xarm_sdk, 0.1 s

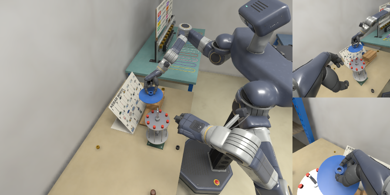R 493 -39 1112, 0 50 -87, 100 0 0, 13, tips 15 27 124, 15 66 125, 6 45 62, -10 43 56, -22 42 51. L 333 291 1237, 0 -42 -91, -79 55 -25, 50, tips 14 -14 124, 24 -79 126, 6 -80 125, -10 -40 66, -21 -39 60. Base. Camera 460 648 1753, 6 -71 -71, -100 -5 -4
right.set_servo_cartesian([492.6, -38.7, 1111.9, -179.9, -30.1, 89.7])
right.set_gripper_position(113)
right.move_thumb(14.9, 27.4, 124.2)
right.move_index(14.9, 65.6, 125.2)
right.move_middle(6.2, 44.9, 62.4)
right.move_ring(-10.0, 43.2, 55.6)
right.move_little(-21.9, 42.0, 50.6)
left.set_servo_cartesian([332.8, 291.2, 1236.9, -164.4, -19.3, -130.2])
left.set_gripper_position(446)
left.move_thumb(14.4, -14.2, 124.3)
left.move_index(23.8, -79.5, 125.5)
left.move_middle(6.0, -79.5, 125.1)
left.move_ring(-10.0, -40.3, 65.9)
left.move_little(-21.4, -38.8, 59.7)
base.move(0.0, 0.0, 0.0)

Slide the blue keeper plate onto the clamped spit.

right.set_servo_cartesian([488.5, -29.4, 1111.3, -179.9, -30.1, 89.7])
right.set_gripper_position(0)
right.move_thumb(16.8, 47.2, 118.2)
right.move_index(18.6, 45.8, 118.3)
right.move_middle(6.2, 44.9, 62.3)
right.move_ring(-10.1, 43.5, 55.5)
right.move_little(-21.4, 41.5, 51.0)
left.set_servo_cartesian([333.1, 291.6, 1236.7, -164.4, -19.3, -130.1])
left.set_gripper_position(444)
left.move_thumb(14.5, -14.2, 124.3)
left.move_index(23.5, -79.9, 125.5)
left.move_ring(-10.1, -40.4, 66.0)
left.move_little(-20.8, -39.1, 59.0)
base.move(0.0, 0.1, 0.0)
